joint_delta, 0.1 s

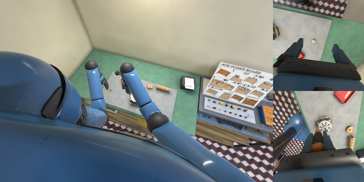R joints -53 40 63 0 -103 141, 430 243 223, 0 0 -100, 100 2 0, 30. L joints 40 11 99 0 -109 -34, 400 480 165, 0 0 -100, -10 99 0, 94. Torso joints 803. Base. Head 25 60. Camera 89 28 912, 45 21 -87, 43 -90 0

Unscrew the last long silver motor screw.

R500499497500505375494 L500501499500500500500 B500500500 E499500
